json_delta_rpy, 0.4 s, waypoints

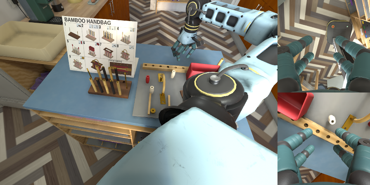R 267 -617 155, 1 1 -100, 45 89 1, 40, tips 19 -28 131, 19 29 131, -19 27 131, -19 -27 131. L 342 278 370, 0 0 -100, 0 -100 0, 40, tips 19 28 131, 19 -28 131, -19 -28 131, -19 28 131. Base. Head -51 54. Camera 98 -58 567, 37 -45 -81, -77 -63 0

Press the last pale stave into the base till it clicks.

{"right": {"position": {"x": -124.0, "y": -131.8, "z": -1.0}, "rotation": {"roll": -0.4, "pitch": 0.4, "yaw": -0.1}, "thumb": {"thumb_x": 0.0, "thumb_y": -0.2, "thumb_z": 0.0}, "index": {"index_x": 0.0, "index_y": 0.1, "index_z": 0.0}, "middle": {"middle_x": 0.0, "middle_y": -0.5, "middle_z": 0.1}, "ring": {"ring_x": 0.0, "ring_y": 0.3, "ring_z": 0.2}}, "left": {"position": {"x": 0.0, "y": 0.1, "z": -0.1}, "thumb": {"thumb_x": 0.0, "thumb_y": -0.6, "thumb_z": 0.3}, "index": {"index_x": 0.0, "index_y": 0.5, "index_z": 0.5}, "middle": {"middle_x": 0.0, "middle_y": 0.5, "middle_z": 0.5}, "ring": {"ring_x": 0.0, "ring_y": -0.6, "ring_z": 0.5}}, "base": {"forward": 0.1, "left": 0.0, "turn_left": 0.0}}
